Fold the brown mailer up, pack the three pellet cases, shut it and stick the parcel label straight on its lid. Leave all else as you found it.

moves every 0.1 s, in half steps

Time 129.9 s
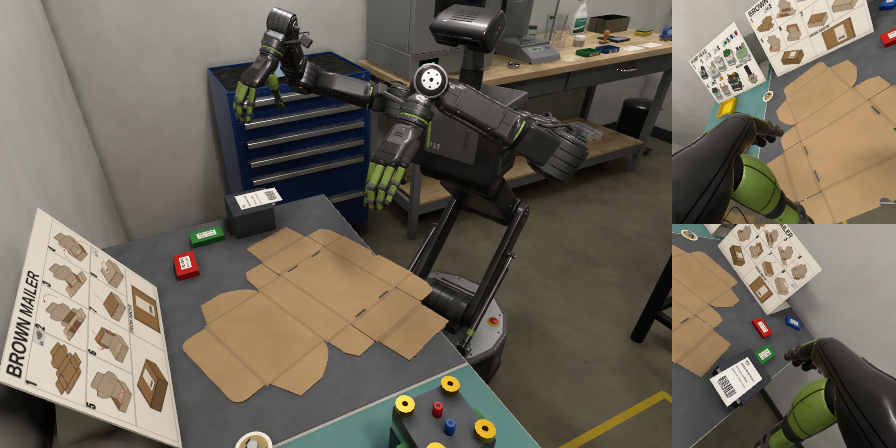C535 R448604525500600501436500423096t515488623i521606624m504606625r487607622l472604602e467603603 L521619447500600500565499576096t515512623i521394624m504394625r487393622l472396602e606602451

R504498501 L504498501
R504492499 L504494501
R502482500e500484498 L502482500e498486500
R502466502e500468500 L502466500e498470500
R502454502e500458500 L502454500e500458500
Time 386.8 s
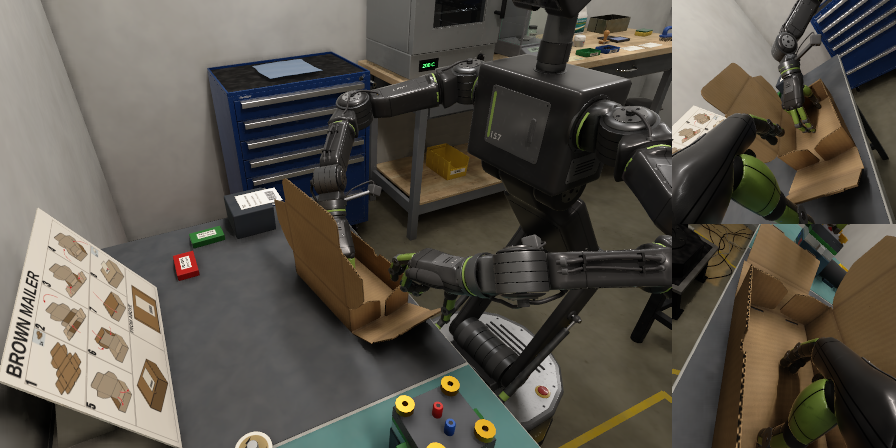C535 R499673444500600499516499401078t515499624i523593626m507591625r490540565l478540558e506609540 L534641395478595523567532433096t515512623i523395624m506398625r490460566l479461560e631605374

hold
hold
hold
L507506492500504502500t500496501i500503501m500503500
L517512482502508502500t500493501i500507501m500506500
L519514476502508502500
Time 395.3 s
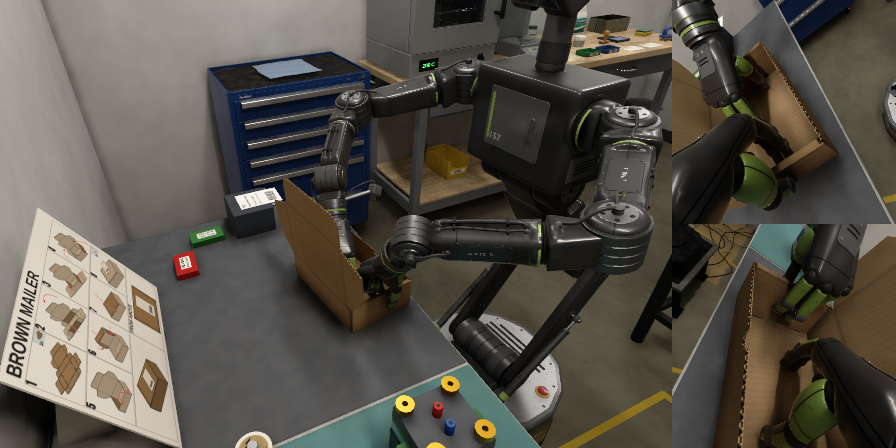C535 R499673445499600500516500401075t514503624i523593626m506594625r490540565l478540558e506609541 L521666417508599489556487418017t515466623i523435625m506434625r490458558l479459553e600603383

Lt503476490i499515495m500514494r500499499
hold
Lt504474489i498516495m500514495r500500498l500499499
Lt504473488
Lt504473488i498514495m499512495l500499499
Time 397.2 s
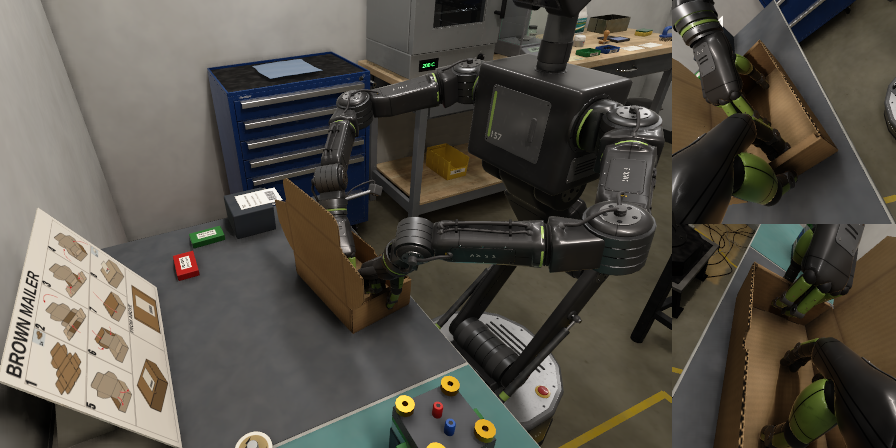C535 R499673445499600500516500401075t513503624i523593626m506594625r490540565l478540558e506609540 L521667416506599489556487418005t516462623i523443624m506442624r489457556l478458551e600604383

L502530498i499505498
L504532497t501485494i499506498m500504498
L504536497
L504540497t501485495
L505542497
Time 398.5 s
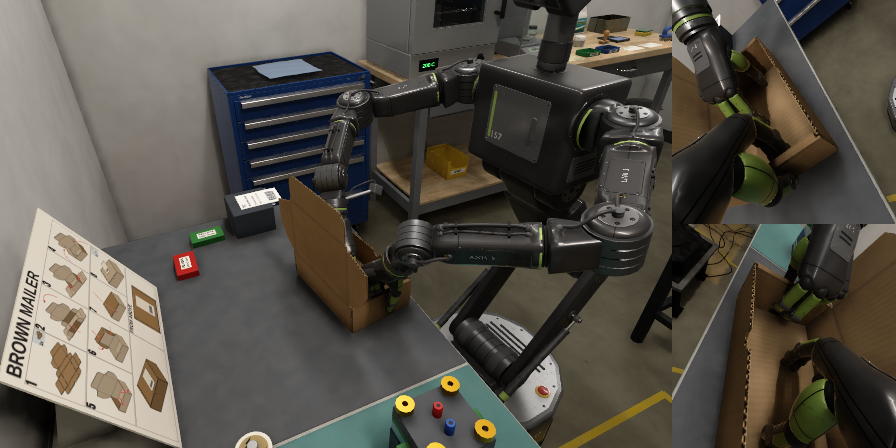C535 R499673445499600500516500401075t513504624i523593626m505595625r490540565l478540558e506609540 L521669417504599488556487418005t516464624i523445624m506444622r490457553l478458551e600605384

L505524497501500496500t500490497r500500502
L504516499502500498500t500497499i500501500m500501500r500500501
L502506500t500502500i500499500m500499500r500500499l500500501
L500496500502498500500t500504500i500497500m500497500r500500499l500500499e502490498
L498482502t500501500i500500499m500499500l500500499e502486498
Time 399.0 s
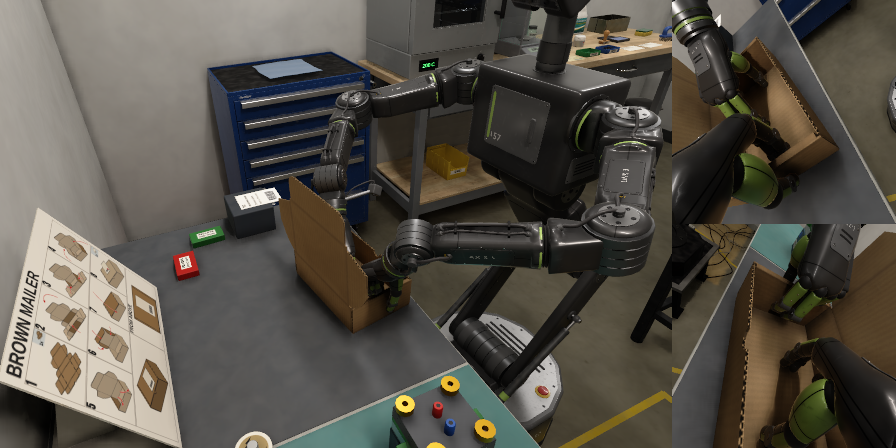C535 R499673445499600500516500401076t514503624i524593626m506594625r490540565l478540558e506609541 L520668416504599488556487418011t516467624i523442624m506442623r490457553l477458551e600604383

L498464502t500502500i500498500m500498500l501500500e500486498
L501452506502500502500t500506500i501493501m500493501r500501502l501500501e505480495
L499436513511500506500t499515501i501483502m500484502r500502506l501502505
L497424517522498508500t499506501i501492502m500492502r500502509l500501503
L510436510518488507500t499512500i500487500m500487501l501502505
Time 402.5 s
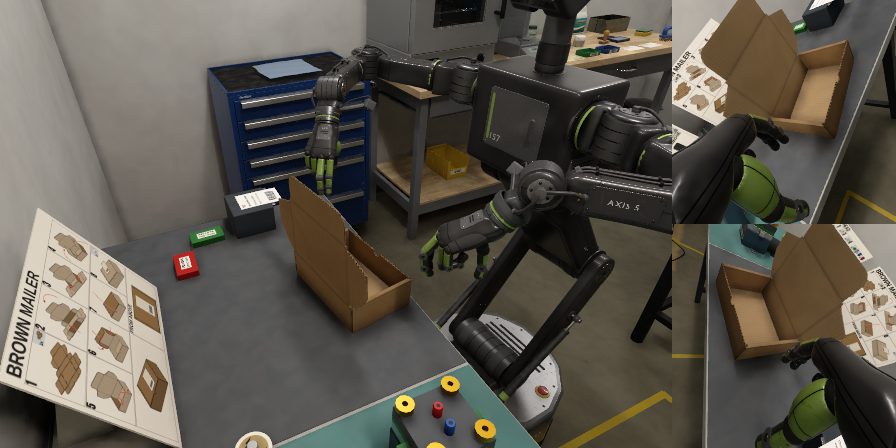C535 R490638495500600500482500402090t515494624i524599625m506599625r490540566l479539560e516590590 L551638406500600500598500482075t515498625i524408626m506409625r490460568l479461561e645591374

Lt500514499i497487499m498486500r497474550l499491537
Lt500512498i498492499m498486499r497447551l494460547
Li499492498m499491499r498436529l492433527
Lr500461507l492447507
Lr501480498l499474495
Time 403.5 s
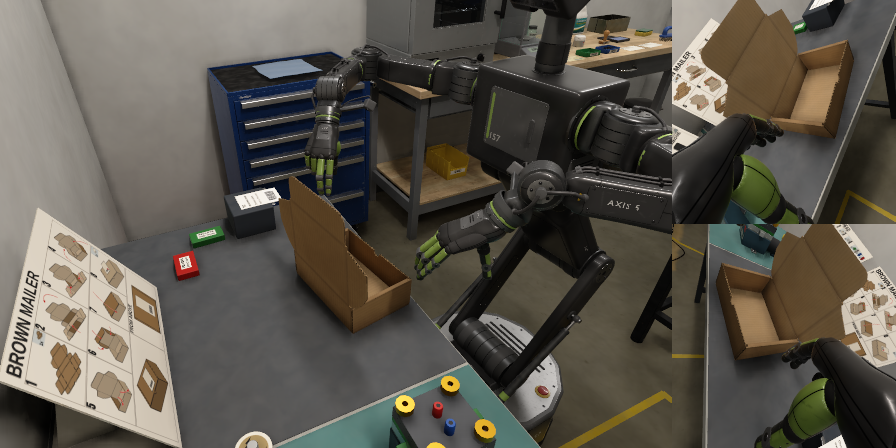C535 R490638495500600500481500402095t515492624i523602625m506601626r490538574l479538562e516590590 L551638406500600500598500482096t515512623i521394624m504394625r488393622l472396602e645591374

Rt500495499i498505499m498506500r497541553l497523546
Ri498503499r497565540l492558540
Rr499549517l492560519
Rr501524501l495542496
Rr501512498l501512495
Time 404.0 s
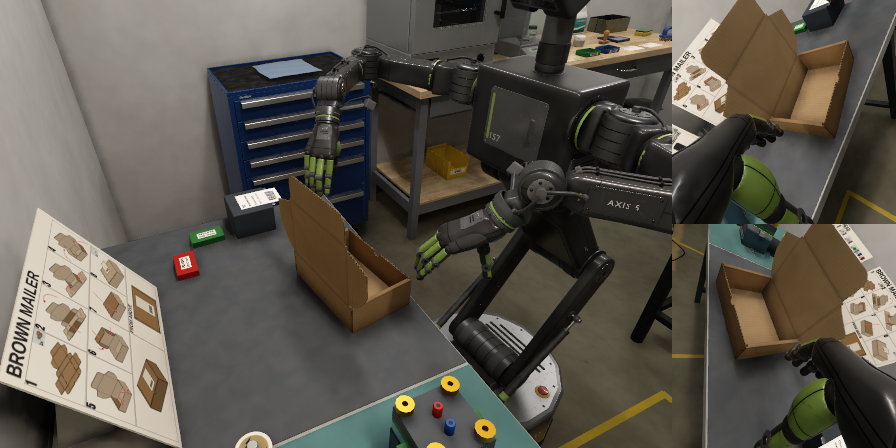C535 R490638495500600500481500402096t515488623i521606624m504606625r487599623l472598606e516590590 L551638406500600500598500482096t515512623i521394624m504394625r488393622l472395602e645591374

Rl501507496
Rr500506499l500506497
Rl499506497
Rl499504498
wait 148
R498498502500502500500t500501500i500499500m500499500r500499500
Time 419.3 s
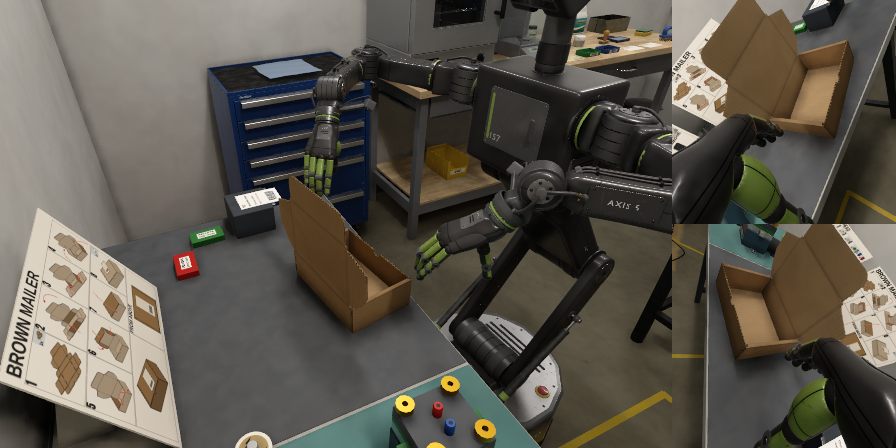C535 R490638495500600500481500402096t515488623i521606624m504606625r488607622l472604602e516590590 L551638406500600500598500482096t515512623i521394624m504394625r488393622l472395602e645591374

R480500510500514500500
R459500519500528500500t500502501i500498501m500498500r500498500l500499501
R450500525500536500500
R448502525500536500500i500498501m500498500r500498500l500498501
R448502525500536500500
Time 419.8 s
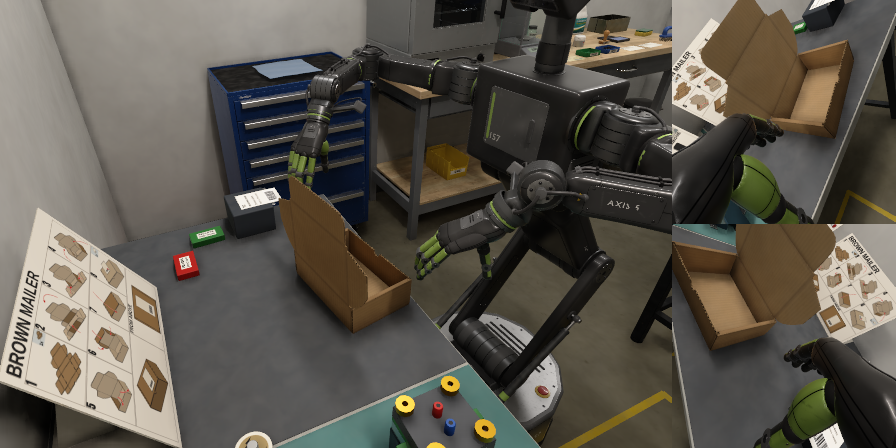C535 R480639499500600500458500409096t515490624i521604625m504604625r488604622l472603603e517591592 L551638406500600500598500482096t515512623i521394624m504394625r488393622l472395602e645591374

R450502523500536500500t500503501m499500500r500498500l500499501
R450502523500536500500t500502500i500499500m500498500
R450502523500534502500t500502500i500498500m500497500r500498500
R450500523500534502500t500506501m500498500l500499501
R450500523500536500500t500501500i500498500m500497500r500498500l500499501
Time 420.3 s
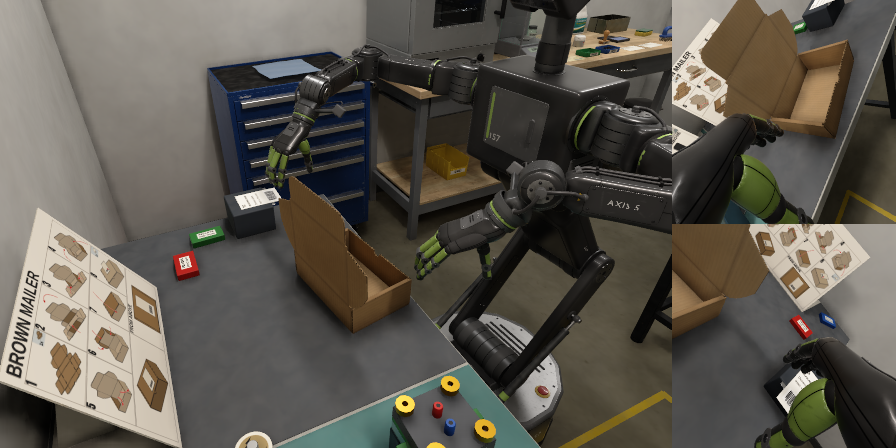C535 R465640505500600500431500428092t515494624i521601625m504601625r488602622l472601604e517591591 L551638406500600500598500482096t515512623i521394624m504394625r488393622l472395602e645591374

R450502523500536500500m500498500
R450502523500536502500t500499500m501500500r500498500l500498501e494492489
R450502523500536502500t500505501i500497501m500499500
R450500523500534500500t500501500i500499500m500499500r500497500
R452502522500534500500t500508501i500496501m500497500
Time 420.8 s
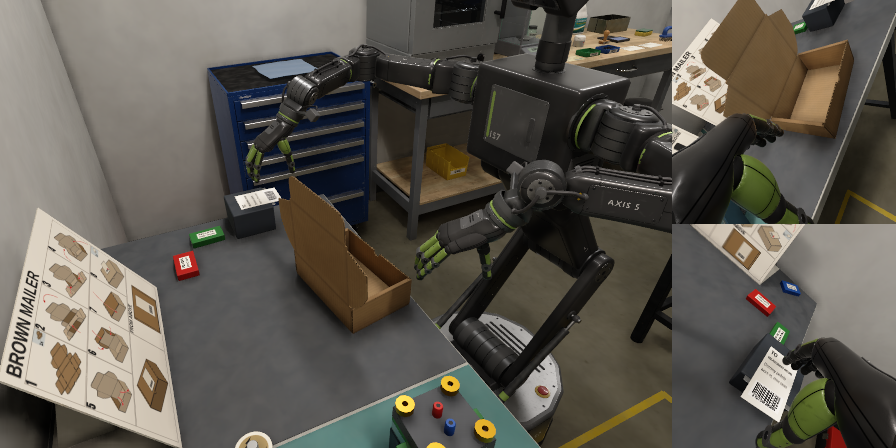C535 R451641511501600500411501455086t515497625i521598626m504599625r488599622l472598606e514590587 L551638406500600500598500482096t515512623i521394624m504394625r488393622l472395602e645590374

R450500523500536502500t500501499i500498499m500497500r500497500l500499500
R450500523500536502500t500507501i500497501
R450500523500536500500t500499499i500499499m500497500r500498500l500499500
R452502522500534500500t500505500i500498500
R450502523500534502500t500498499i500499499m500497500r500498500l499502499
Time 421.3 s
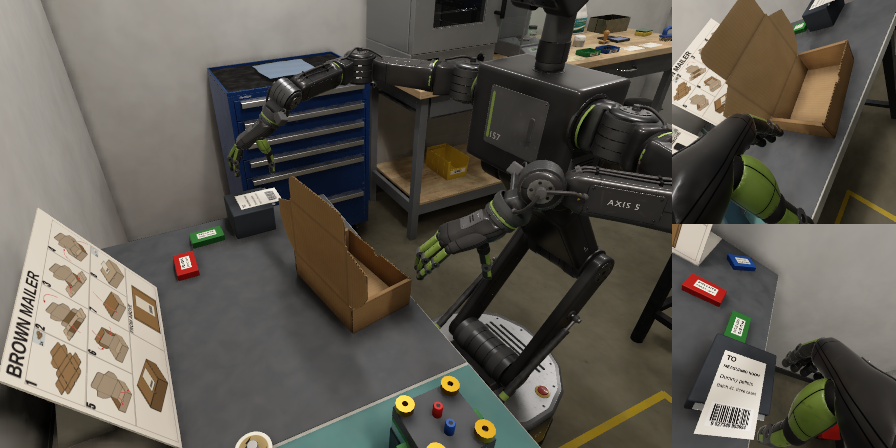C535 R437642517501600500401501487078t515502625i521594626m504595625r488596622l473593608e511590580 L551638406500600500598500482096t515512623i521394624m504394625r488393622l472395602e645590374

R450500523500536502500t500504500i500499500
R450500523500536500500t500499500i500501500m499500500r500498500l499502499
R452502522500536500500t500499500i500499500m500499500e485494450
R455502522500532502500
R472498514500520502500
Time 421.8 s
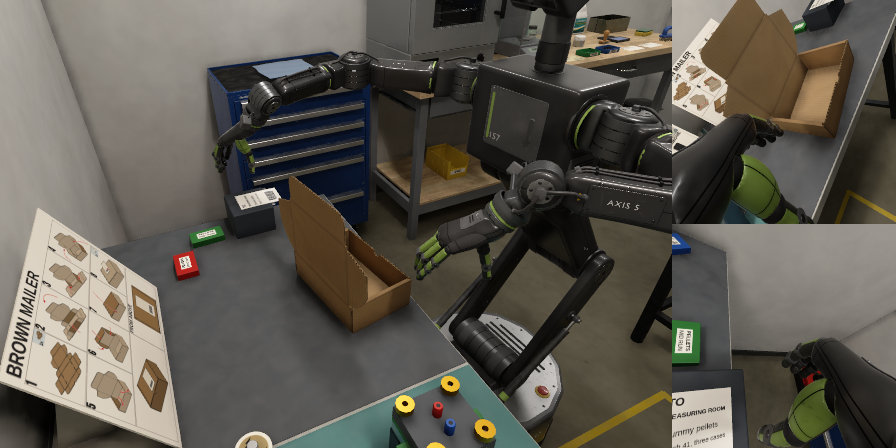C535 R423643523501600500402501519076t515502625i521593626m504593625r488593622l473591609e507590568 L550638406500600500598500482096t515512623i521394624m504394625r488393622l472395602e645590374

hold
hold
hold
hold
hold
R501496504
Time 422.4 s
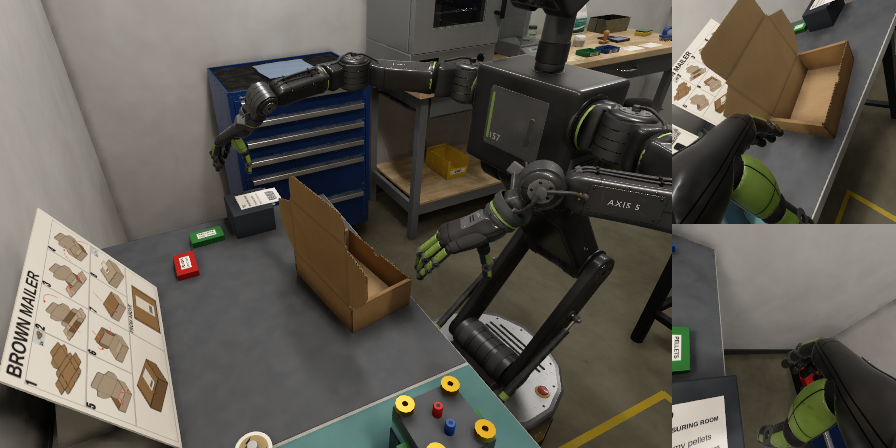C535 R422643524500600500403500522076t515502625i521592625m504593625r488593622l473591609e507590567 L551638406500600500598500482096t515512623i521394624m504394625r488393622l472395602e645590374

hold
hold
hold
hold
B499495506
B498487516
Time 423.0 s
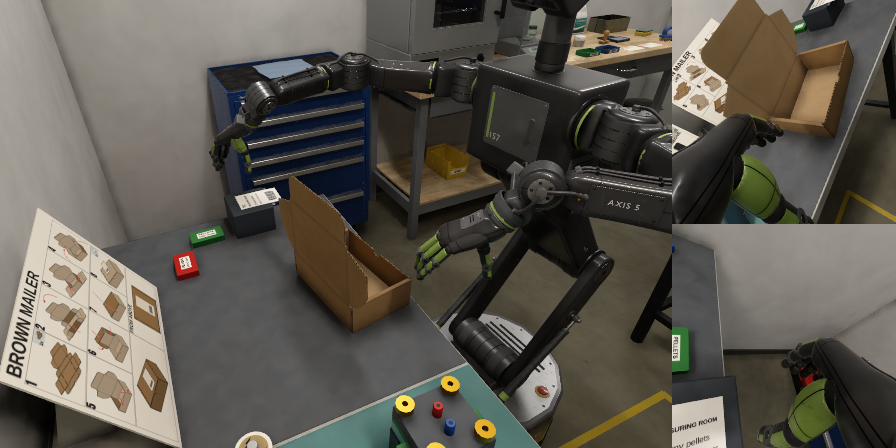C535 R421642524500600500402500522076t515502625i521592625m504593625r488593622l473591609e506590567 L551638406500600500598500482096t515512623i521394624m504394625r488393622l472395602e646590375

R503498504 B497476529
B496466541
R498500509 B495457552
B495450561
B495444568
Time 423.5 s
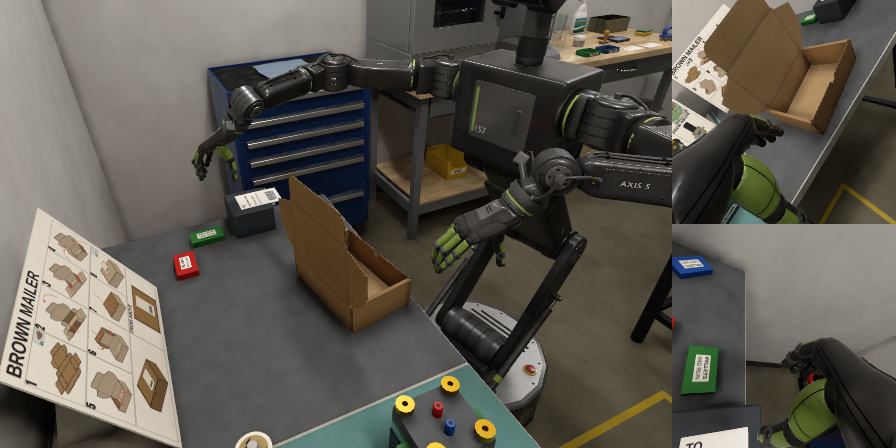C535 R413642509500600500400500506076t515502625i521592625m504593625r488593622l473591609e489590565 L560638415500600500600500499096t515512623i521394624m504394625r488393622l472395602e658590398

B495441574
B495439576
B495438576
B495439574
B495442571
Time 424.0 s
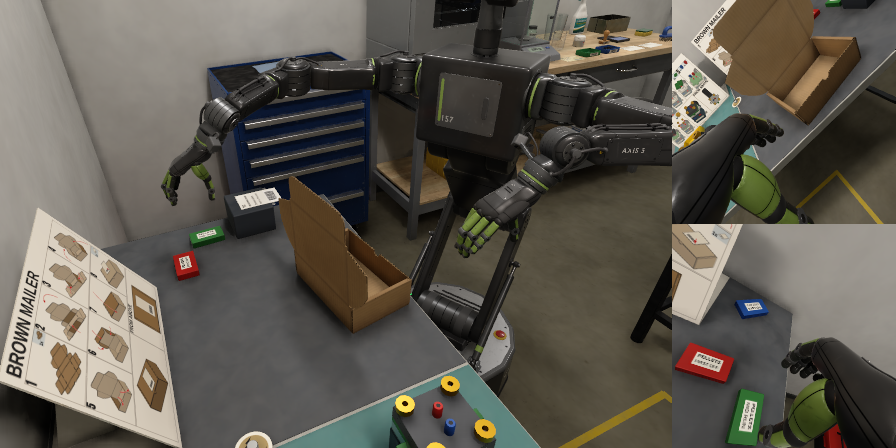C535 R404642480500600500403500477076t515502625i521592625m504593625r488593622l473591609e462590555 L572638430500600500596500527096t515512623i521394624m504394625r488393622l472395602e671590442

B495448564
B496455556
B496463546
B497472535
B498482522
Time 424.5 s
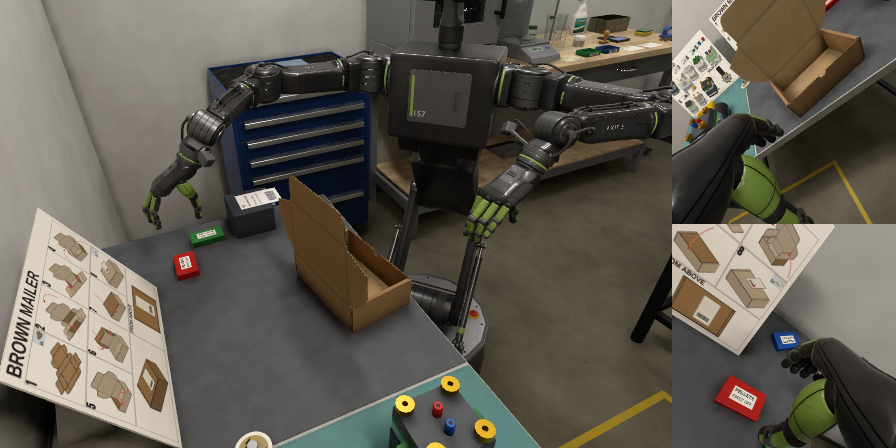C535 R403643459501600500409501459076t515502625i521592625m504593625r488593622l473591609e445590544 L577638443500600500589500545096t515512623i521394624m504394625r488393622l472395602e673590475

B499492510
hold
hold
hold
hold
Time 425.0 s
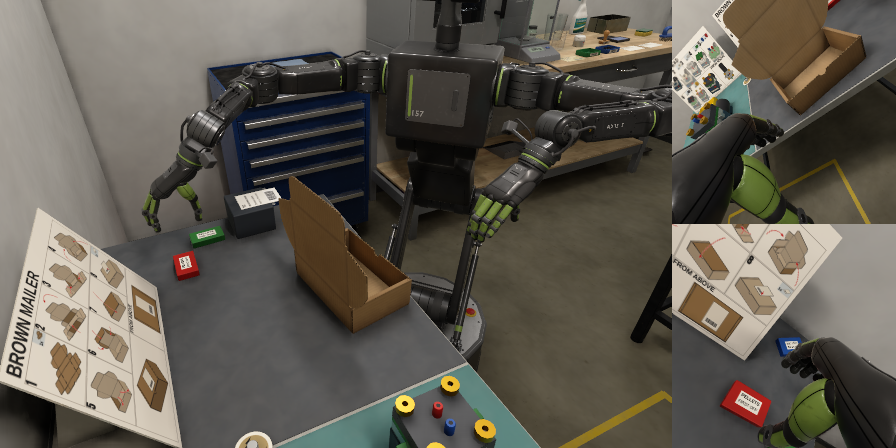C535 R404642457500600500410500457076t515502625i521592625m504593625r488593622l473591609e444590543 L578638444500600500588500547096t515512623i521394624m504394625r488393622l472395602e672590477

hold
hold
hold
hold
hold
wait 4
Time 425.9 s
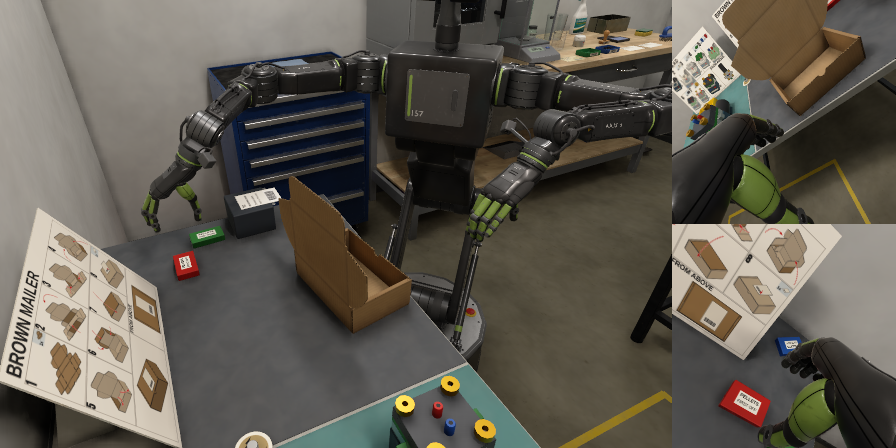C535 R403642457500600500410500457076t515502625i521592625m504593625r488593622l473591609e444590543 L578638444500600500588500547096t515512623i521394624m504394625r488393622l472395602e672590477

hold
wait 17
R498536502r500497500l499502500
R498574500t500505500i500498500m500498500r500495500l499500500
R498592500t500504500i500496500m500496500
R498586498t500505500i500497500m500498500r499496500l500498501
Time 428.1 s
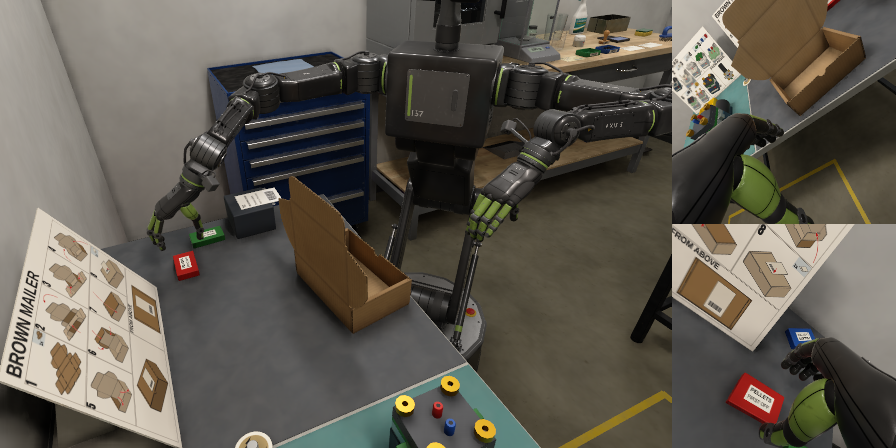C535 R403658457500600500410501457070t515505625i521590625m504590625r488589622l472591609e444596542 L578638444500600500588500547096t515512623i521394624m504394625r488393622l472395602e672590477

R498572500i500496500m500496500
R500556502t500504500i500498500m500499500r500496500l500496501
R501546504t500511500i500494500m500496500l500496500e508518488
R503540504t500503500m500495500r500497500l500497500
R502522502t500506500i500496500m500497500
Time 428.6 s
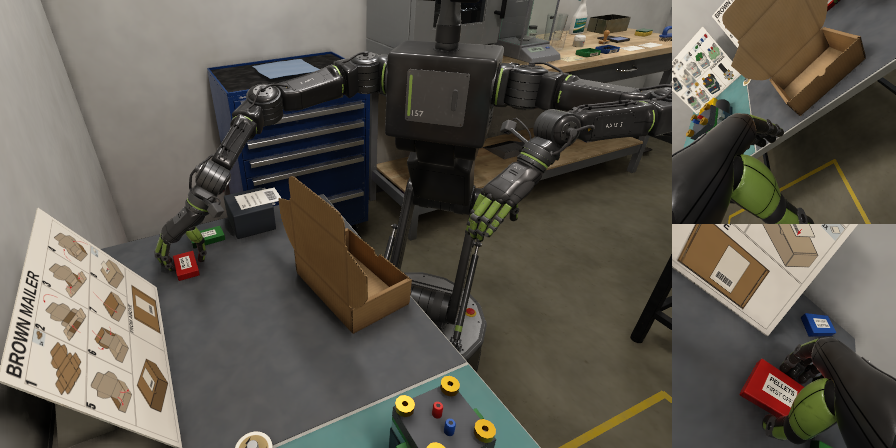C535 R403673457501600500410501457056t515513625i520583625m504585625r488584622l472586609e446603539 L578638444500600500588500547096t515512623i521394624m504394625r488393622l472395602e672590477

R500506502t500497500m500497500
hold
Rt500504500i501494500m500494500r500494500l500494500
Rt500511500i501488500m500488500r500488500l500488500
Ri500496500m500488500r500488500l500489500
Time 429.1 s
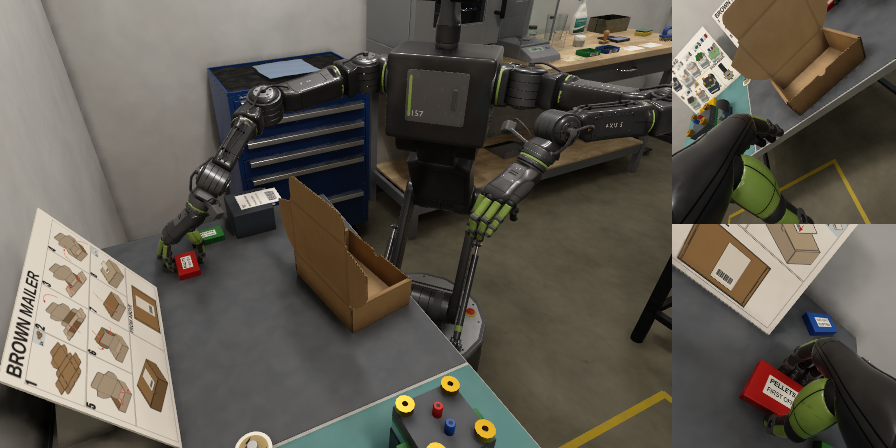C535 R402673457500600500410500457047t515515625i521577626m504577626r487577622l472577609e447603539 L578638444500600500588500547096t515512623i521394624m504394625r488393622l472395602e672590477

Rt500500499m500501500r500499500l500497500
Rt500510498i500498499m500503499r500499500
Rt501519496i500493498m500500498r501498499
Rt501521496i500490499m500496499
hold
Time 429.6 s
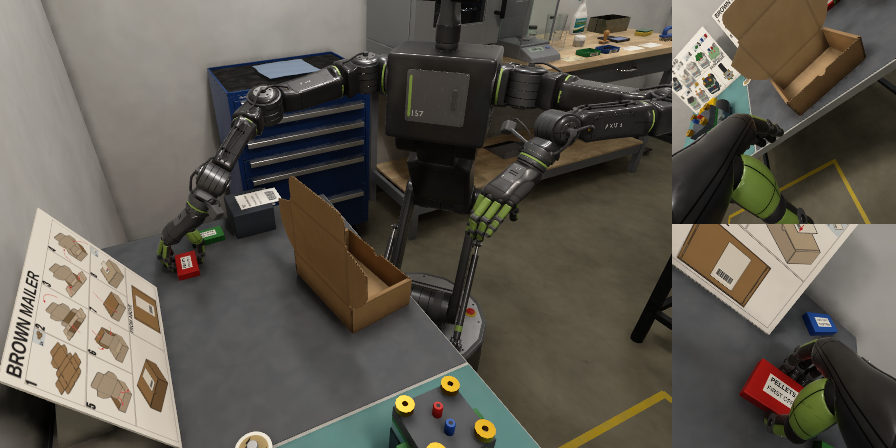C535 R402673457500600500410500457045t516518624i521578625m504578625r488577622l472577609e447603539 L578638444500600500588500547096t515512623i521394624m504394625r488393622l472395602e672590477

Rt500521496i500486498m500493499l500497500
hold
hold
Ri499487498
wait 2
R502454502
R502412502
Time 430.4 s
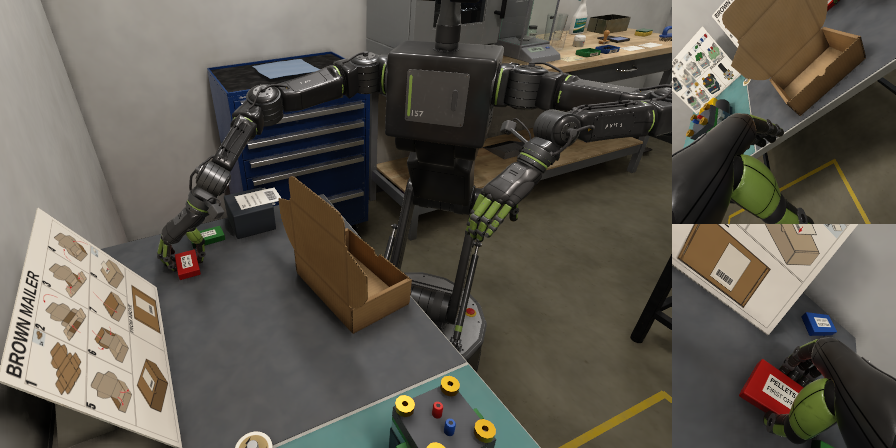C535 R403670457500600500410501457045t516517624i521577625m504577625r488577622l472574609e446602540 L578638444500600500588500547096t515512623i521394624m504394625r488393622l472395602e672590477

R505396503
R512406510
R526422517e487460525 Le498502498
R542442526500498500500
R563466538500496500500
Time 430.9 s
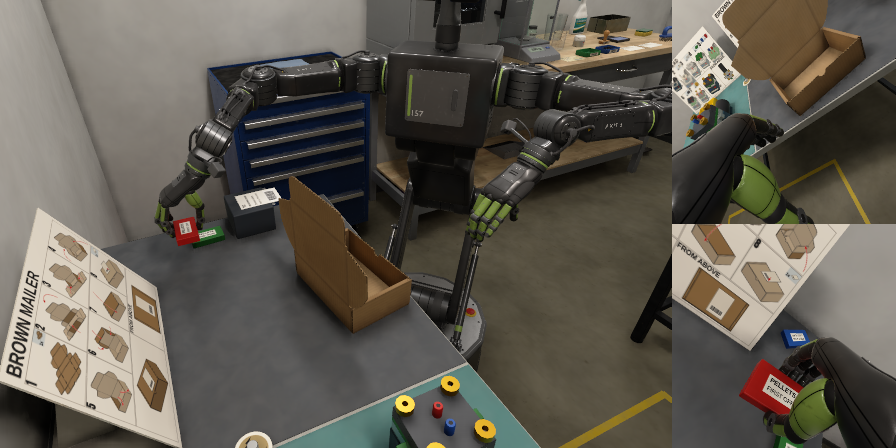C535 R408648460500600500410500457045t516517624i521577625m504577625r488577622l472574609e442591547 L578638444500600500588500547096t515512623i521394624m504394625r488393622l472395602e672591477

R577484547500494500500
R584492552502494500500t499521496
R587494553502494500500
R589496553500494498500e492494539
R588496551500494498500
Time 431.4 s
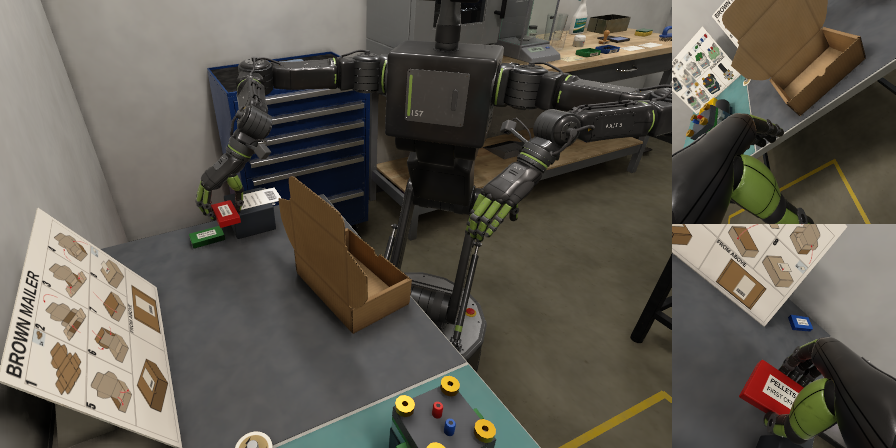C535 R430645473499600499412499452045t515517624i521577625m504577625r488577622l472574609e438590562 L578638444500600500588500547096t515512623i521394624m504394625r488393622l472395602e672591477

R590496549
R591496546502496500500
R594500538504494499500
R598500527506494501500
R601500516509494502500e510490449
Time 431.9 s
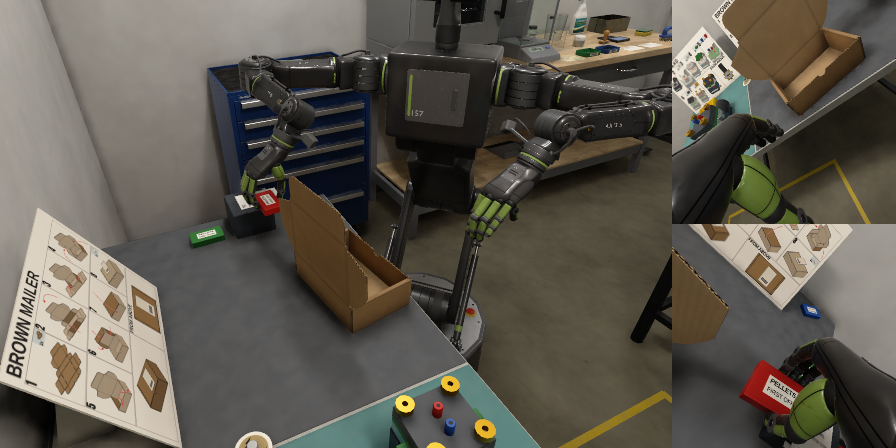C535 R454645484498600501415499448045t515517624i521577625m504577625r488577622l472574609e438590563 L578638444500600500588500547096t515512623i521394624m504394625r488393622l472395602e672591477

R602502507509494504500e516486431
R596502498509494506500e526490417
R589504487509494504500e533496411
R585504466e542496405
R578502445
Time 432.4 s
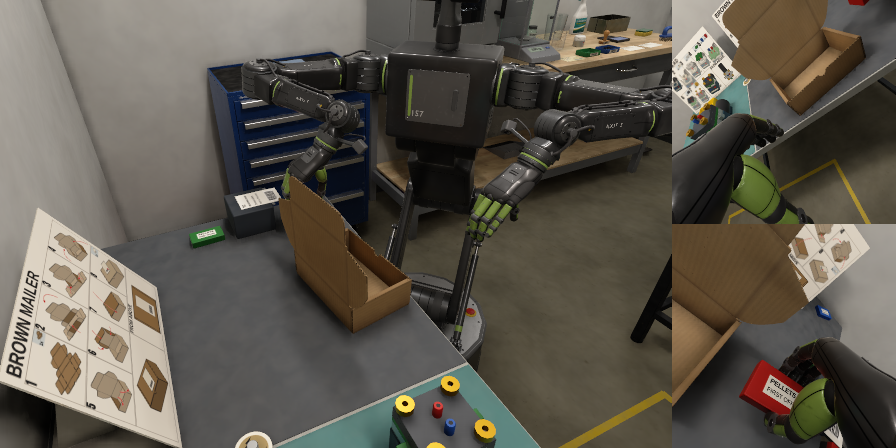C535 R479646481494600508417499444045t515517624i521577625m504577625r488577622l472574609e445587542 L578638444500600500588500547096t515512623i521394624m504394625r488393622l472395602e672591477

R567502431
R555500421497500496500
R544500415495500495500
R535500413491500494500
R530498410488500492500e544506454
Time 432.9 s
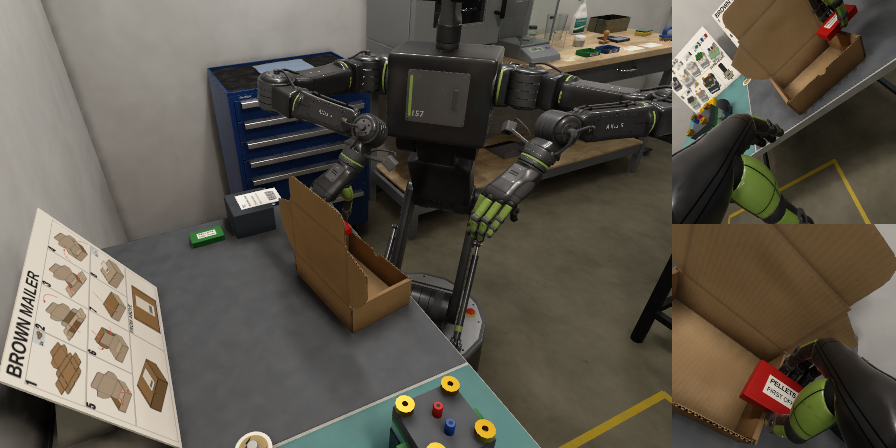C535 R493647459497600505417500444045t515517624i521577625m504577625r488577622l472574609e458589522 L578638444500600500588500547096t515512623i521394624m504394625r488393622l472395602e672591477

R525500415489498494500e544502458
R514498448
R503498485496500499500
hold
R497498505
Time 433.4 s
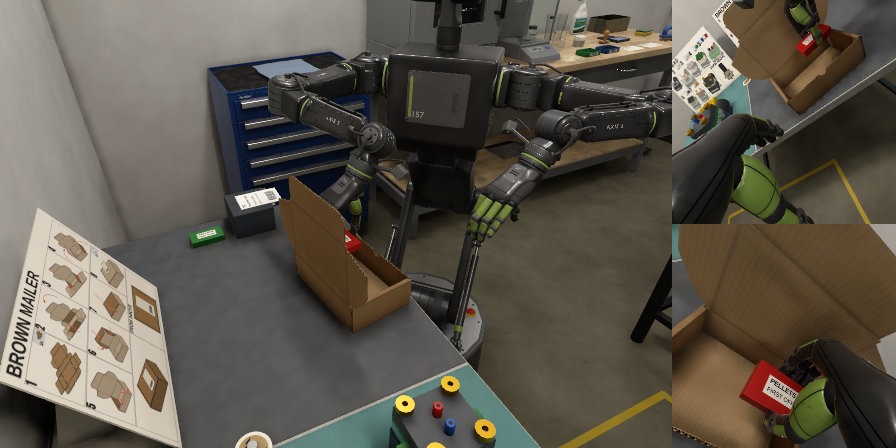C535 R497647447500600500417500444045t515517624i521577625m504577625r488577622l472574609e464590516 L578638444500600500588500547096t515512623i521394624m504394625r488393622l472395602e672591477

hold
hold
hold
hold
hold
hold
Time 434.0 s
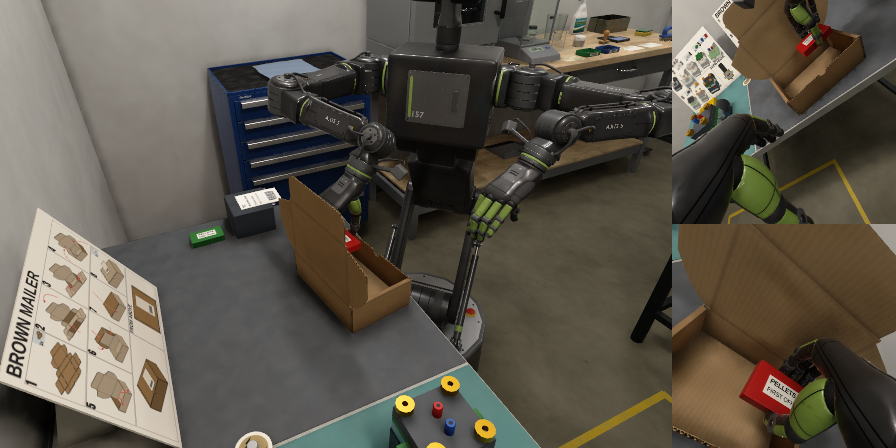C535 R497648447500600500417500444045t515517624i521577625m504577625r488577622l472574609e464590516 L578638444500600500588500547096t515512623i521394624m504394625r488393622l472395602e672591477

R498496502
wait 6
Rt501522496i500488498r500497499
hold
hold
hold
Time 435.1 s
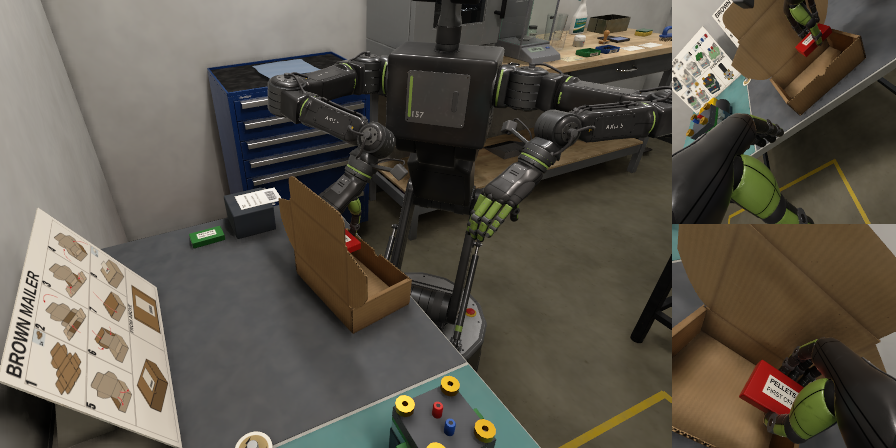C535 R497647447500600500417500444045t515517624i521577625m504577625r487577621l472574609e464590516 L578638444500600500588500547096t515512623i521394624m504394625r488393622l472395602e672591477

hold
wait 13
R498538502
R496578501
R496594501
R496582501e507542496
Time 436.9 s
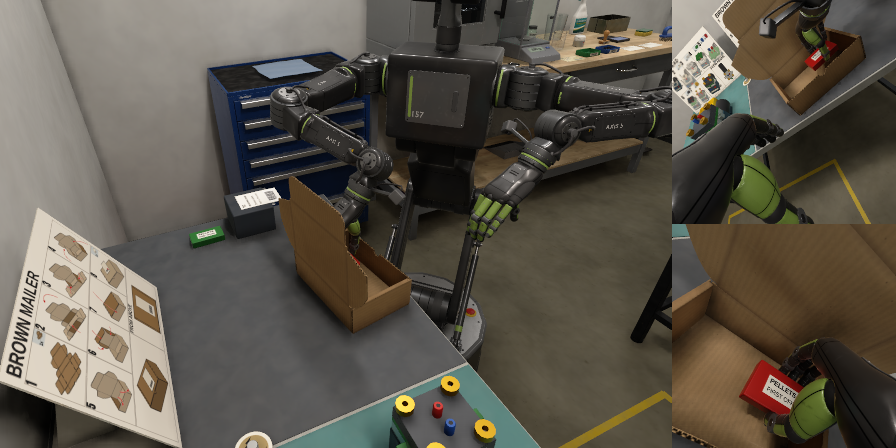C535 R497663446500600501417500444045t515517624i521577625m504577625r487577621l472574609e465598515 L578638444500600500588500547096t515512623i521394624m504394625r488393622l472395602e672591477

R498560502e506530499
R498538502t501516497i500491499m501496499r500498500e507520496
R501522504t500506500i500497500m500499500r500499500
R501512504t500499500i500501500m500501500r500501500l500501500
R498504502t500497500i500503500m500503500r500503500l500504500
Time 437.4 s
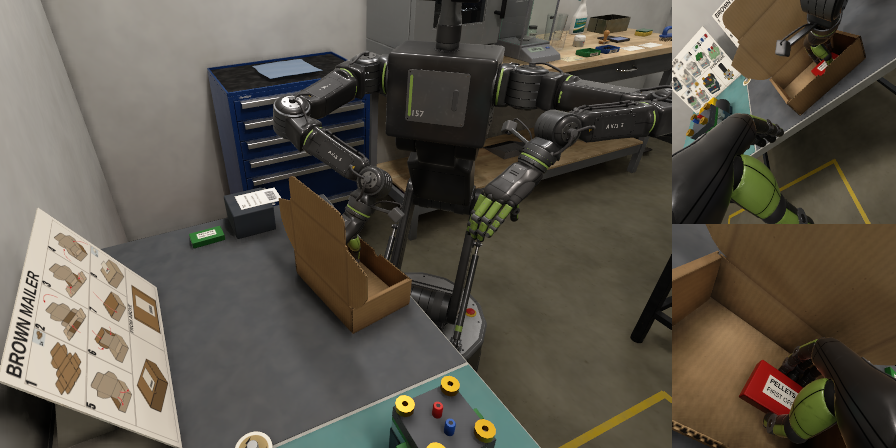C535 R497672446500600500417500444048t515515625i521578626m504578625r487578621l472574609e466603515 L578638444500600500588500547096t515512623i521394624m504394625r488393622l472395602e672591477

Rt500495500i500505500m500505500r500505500l500506500
Rt500492500i500508500m500508500r500507500l500512500
Rt500494500i500505500m500504500r500505500
Rt500498500i500502500
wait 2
R498492502
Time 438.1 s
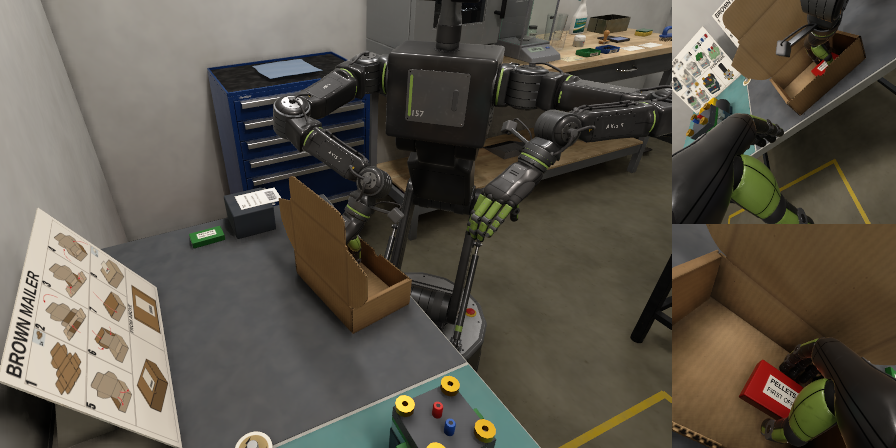C535 R497672446500600500417500444061t515509625i521585626m504584625r487585621l472587609e466603515 L578638444500600500588500547096t515512623i521394624m504394625r488393622l472395602e672591477

R498472502
R501448504t500499500i500501500m500501500r500501500l501501500
R503424504
R502408508t500497500i500503500m500503500r500503500l501502500e492448502
R505410523l500502500
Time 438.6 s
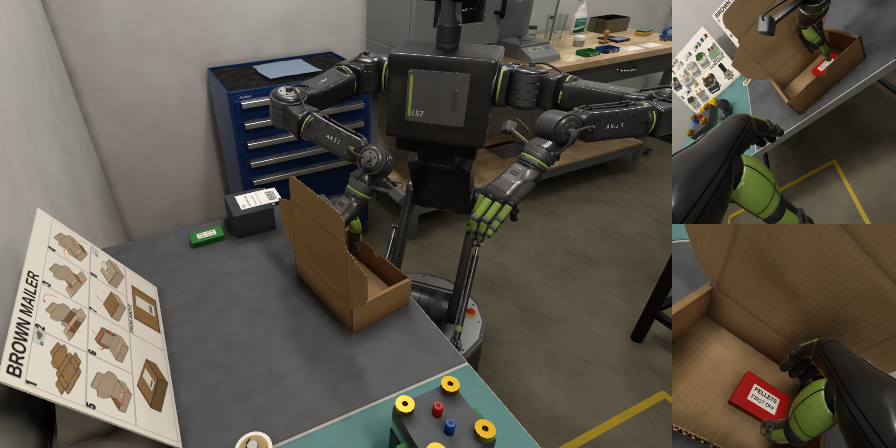C535 R497657447500600500417500444063t515508625i521586626m504586625r487586621l473589609e465595516 L578638444500600500588500547096t515512623i521394624m504394625r488393622l472395602e672591477

R507424542502500502500t500497500i500503500m500503500r500503500l500502499
R490454561507500505500
R469480578509500506500t500498500i500502500m500502500r500502500l500502499
R455496589511500506500
R450498592511500506500t500497500i500502500m500503500r500503500l500503499e454490555
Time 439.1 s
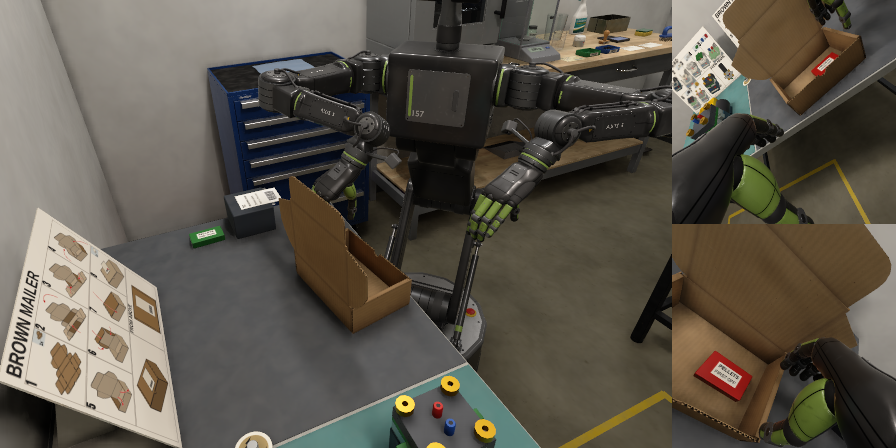C535 R492646464496600505417500444069t515505625i521589626m504589625r487589621l473591608e456589524 L578638444500600500588500547096t515512623i521394624m504394625r488393622l472395602e672591477

R445496589e449490568
R440494584t500497500i500503500m500503500r500503500l500502499e447492580
R431496572502496500500l500501500
R426494554500490500500
R428492536498480498500
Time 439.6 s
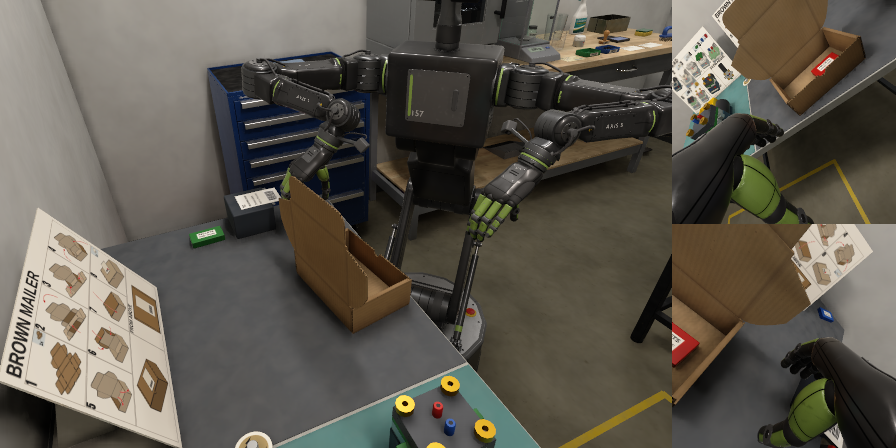C535 R475645484494600508419500441076t515501625i521592626m504592625r487593621l472594607e442588547 L578638444500600500588500547096t515512623i521394624m504394625r488393622l472395602e672591477

R432494518495470495500
R432494508495464495500
R429494503495462495500
R427494501495464495500
R427496501495464495500
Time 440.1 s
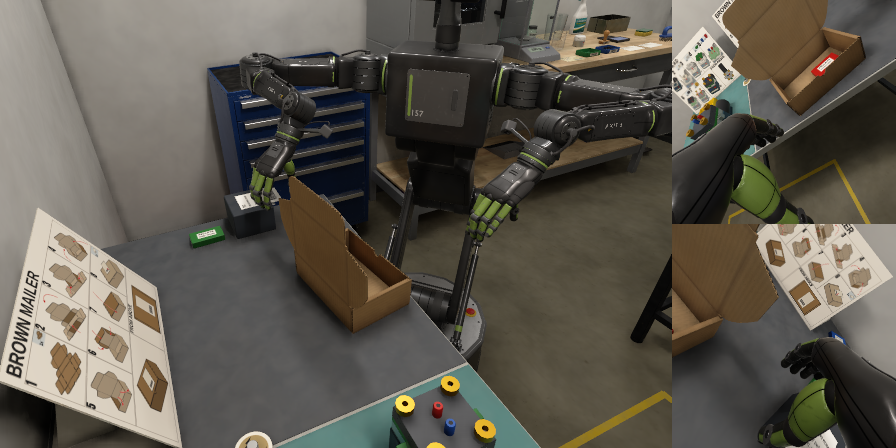C535 R457644486498600503442501419076t515501625i521592626m504592625r487593621l473594608e437590574 L578638444500600500588500547096t515512623i521394624m504394625r488393622l472395602e672591477

R431496502495462497500
R437496501498462498500
R441496502498464498500
R443498502498464500500
R446498503498462502500
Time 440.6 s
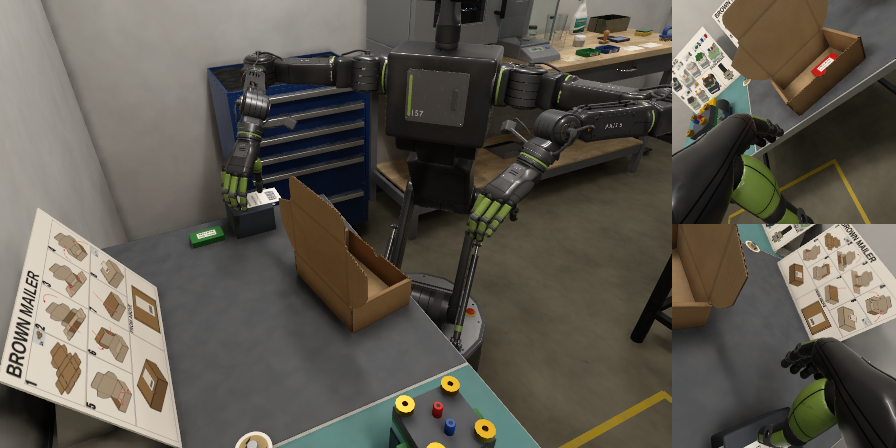C535 R439644486500600500473500404076t515501625i521592626m504592625r487593621l473594608e437592585 L578638444500600500588500547096t515512623i521394624m504394625r488393622l472395602e672591477

R448498505500462500500
R448498505500462500500
R447500503498462502500e499496488
R447498503498462502500
R448498505500462502500
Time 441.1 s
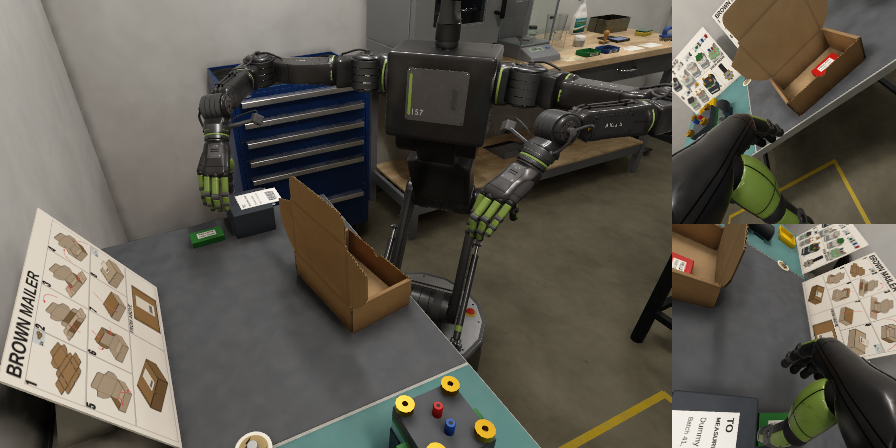C535 R425644486500600500508500400076t515501625i521592626m504592625r487593621l473594608e437592583 L578638444500600500588500547096t515512623i521394624m504394625r488393622l472395602e672590477

R448500505502462502500
R447500503500462500500
R447500503500462500500
R452498504500466502500
R472498504500478502500
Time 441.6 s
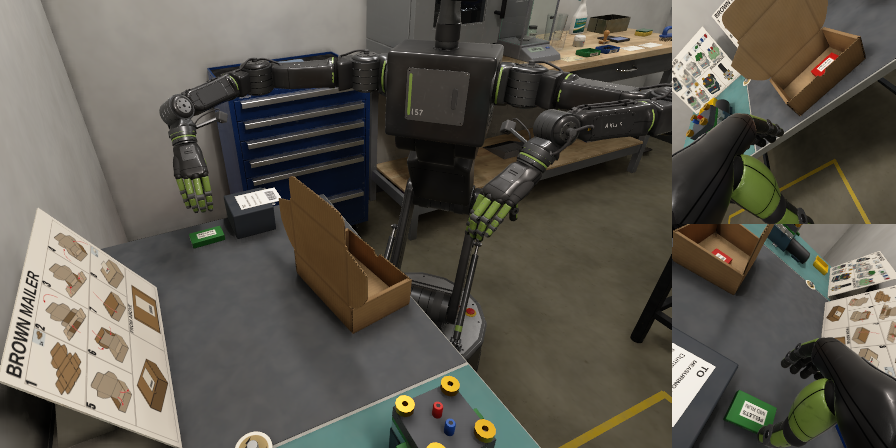C535 R410645487501600500541500409076t515501625i521592626m504592625r487593621l473594608e437594570 L578638444500600500588500547096t515512623i521394624m504394625r488393622l472395602e672590477

hold
hold
hold
hold
R500498500
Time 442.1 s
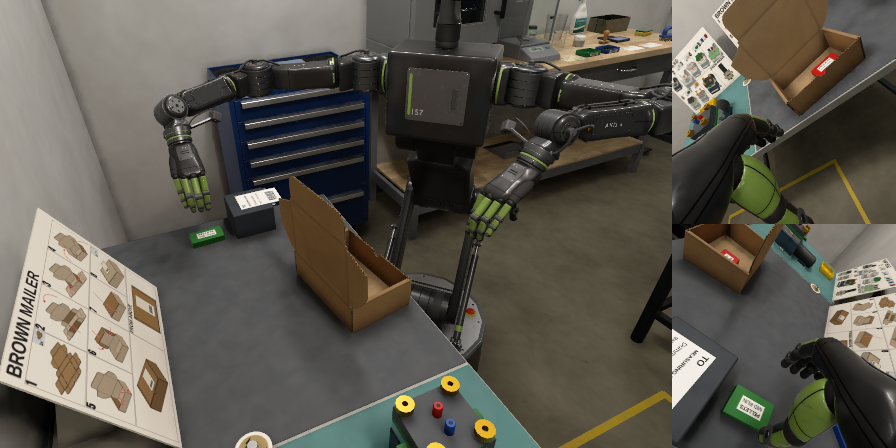C535 R409645487500600500545500411076t515501625i521592626m504592625r487593621l473594608e437594568 L578638444500600500588500547096t515512623i521394624m504394625r488393622l472395602e672590477

hold
hold
hold
hold
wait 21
R498534502t500499500i500501500r500498500l500498501
